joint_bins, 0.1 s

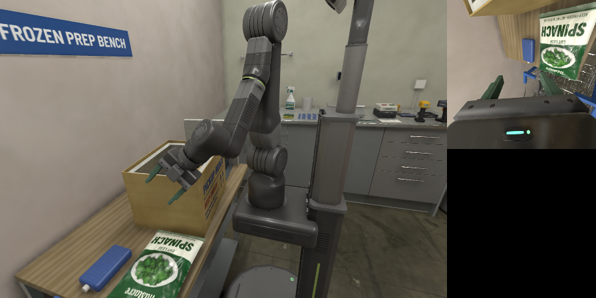R joints -68 11 129 -78 35 40, 325 292 323, 68 19 -71, -72 1 -69, 79. Torso joints 539. Base. Camera -33 711 650, 32 -87 -38, -94 -33 -5

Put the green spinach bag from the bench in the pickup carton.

118 145 132 108 144 162 183 128 128 128 128
